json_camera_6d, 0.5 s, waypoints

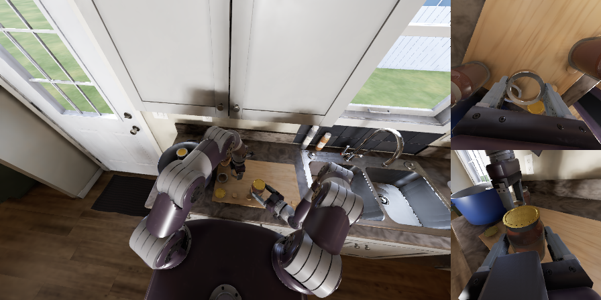R 190 222 831, -60 -44 67, 79 -48 39, 75. L 70 134 901, 0 61 79, 29 76 -58, 70. Base. Camera 904, 0 -62 -78
{"right": {"position": [0.190, 0.222, 0.831], "rotation": [-0.153, -0.760, -0.632, 0.789, -0.479, 0.385], "gripper": 0.075}, "left": {"position": [0.070, 0.134, 0.901], "rotation": [0.958, -0.229, 0.171, 0.286, 0.760, -0.584], "gripper": 0.070}, "base": [0.000, 0.000, 0.000]}

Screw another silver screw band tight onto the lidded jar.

{"right": {"position": [0.190, 0.221, 0.830], "rotation": [-0.149, -0.757, -0.636, 0.789, -0.479, 0.385], "gripper": 0.050}, "left": {"position": [0.101, 0.128, 0.813], "rotation": [0.958, -0.225, 0.176, 0.286, 0.757, -0.588], "gripper": 0.050}, "base": [0.000, 0.000, 0.000]}
